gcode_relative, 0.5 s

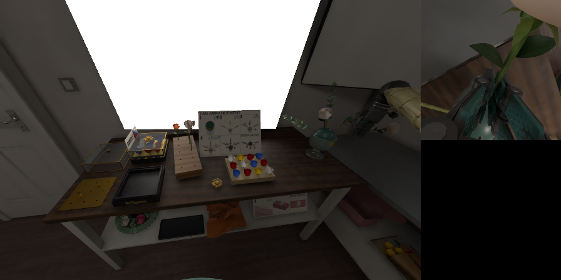R 927 -688 1000, 4 8 -100, -88 47 0, 4. Base. Camera 138 13 1394, 82 13 -55, 16 -99 0

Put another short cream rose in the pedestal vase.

G91 G1 X4.3 Y11.6 Z-9.3 A0.7 B-0.3 C-0.4 S0.0
